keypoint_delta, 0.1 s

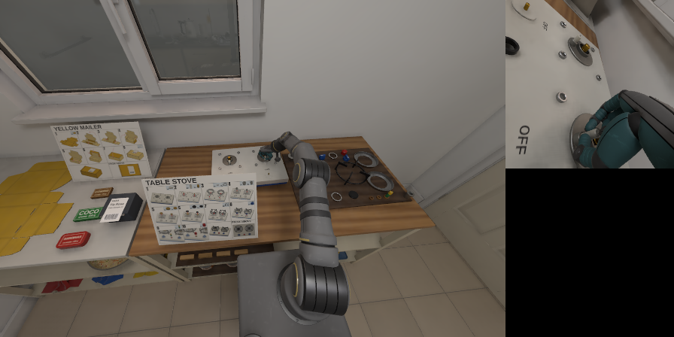R 68 675 664, 2 99 11, -86 -4 51, 1, tips 15 28 91, 15 46 92, 5 37 56. Base. Head -6 49. Camera 753, 0 75 66, 100 0 0

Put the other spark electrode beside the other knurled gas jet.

R501503500495499503503499498t500503499i501496498m500500500 B500500500
